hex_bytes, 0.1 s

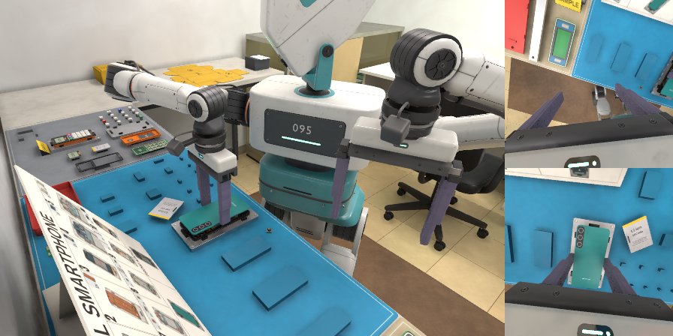R -86 469 586, 0 100 0, -61 0 79, 73. L 208 342 396, 0 100 0, -90 0 43, 128. Base. Camera 514, 0 52 86, 100 0 0

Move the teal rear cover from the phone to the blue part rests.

8067D37E78008008007DF800800800800800800000800800800
